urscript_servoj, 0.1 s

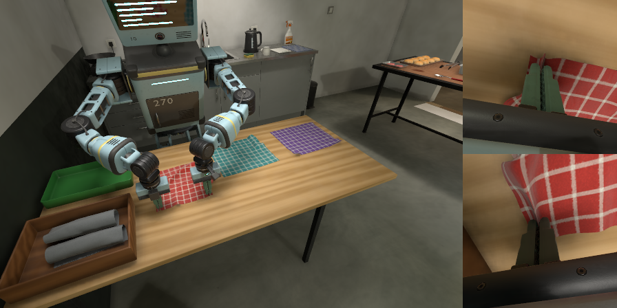R joints 101 26 -91 74 -98 82 -132, 572 -166 15, -5 0 -100, 0 100 0, 2. L joints 104 10 -97 68 -99 76 60, 571 34 14, 5 0 -100, 0 -100 0, 2. Torso joints 425. Base. Camera 1232 -75 681, -77 26 -59, 34 94 -4
servoj([1.7578, 0.4601, -1.5861, 1.2905, -1.7113, 1.4241, -2.2982]) # right
rq_move(250) # right
servoj([1.8081, 0.1679, -1.6922, 1.1837, -1.7313, 1.3334, 1.0507]) # left
rq_move(249) # left
set_torso([0.425])
set_base([0.000, 0.000, 0.0000])

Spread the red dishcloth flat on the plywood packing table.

servoj([1.7586, 0.4601, -1.5900, 1.2902, -1.7148, 1.4278, -2.2969]) # right
rq_move(215) # right
servoj([1.8070, 0.1725, -1.6927, 1.1866, -1.7327, 1.3322, 1.0582]) # left
rq_move(215) # left
